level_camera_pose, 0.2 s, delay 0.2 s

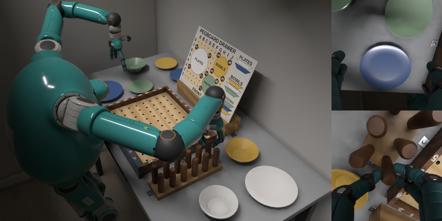R 161 869 878, -1 100 0, -92 -1 39, 16, tips 0 -16 145, 12 17 146, -12 17 147. L -263 808 1436, 0 100 0, 50 0 -87, 126, tips 0 75 145, 12 -74 147, -12 -74 147. Base. Camera 974, -1 62 78, 100 2 0
R540717469499600500408499539016t500500500i500500500m500500500 L434702609500600500550500413126t500500500i500500500m500500500 B500500500

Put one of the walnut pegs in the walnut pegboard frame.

R540712469499600500408499539000t500515493i500489496m500489496
